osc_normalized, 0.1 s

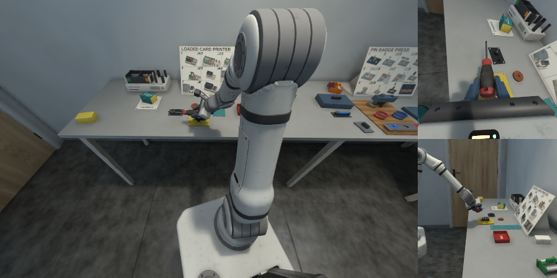R 578 26 92, 58 48 -66, 81 -47 36, 33. Base. Camera -3 127 567, 62 -19 -76, -30 -95 0

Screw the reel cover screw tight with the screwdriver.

[0.035, -0.085, 0.077, -0.160, -0.075, 0.155, 1.00, 0.000, 0.000, 0.000]
